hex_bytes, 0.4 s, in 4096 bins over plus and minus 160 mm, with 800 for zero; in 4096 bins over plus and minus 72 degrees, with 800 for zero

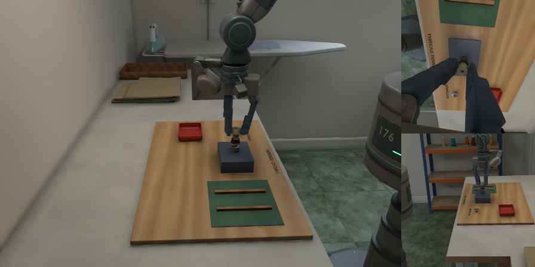R 79 362 745, -1 100 0, -98 -1 18, 23. Camera 472, 0 45 89, 100 1 0

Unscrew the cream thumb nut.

8687C57FD7FD7FE2BBFFB
